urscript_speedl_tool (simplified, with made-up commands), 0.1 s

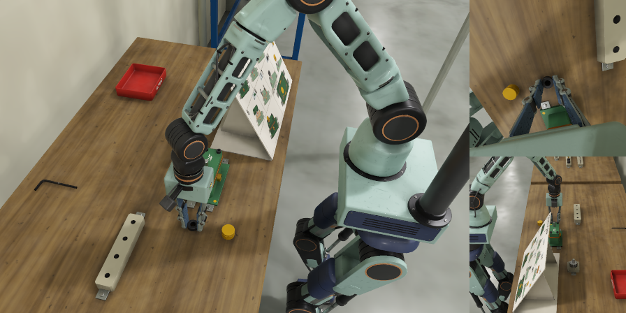R -77 797 536, 0 100 0, -98 0 22, 27. Base. Camera 822, 3 72 69, 100 -3 0

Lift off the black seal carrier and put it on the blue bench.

speedl(in_tool([0.000, 0.000, 0.000, 0.00, 0.00, 0.00]), a=5)
rq_move(255)
set_base([0.000, 0.000, 0.00])
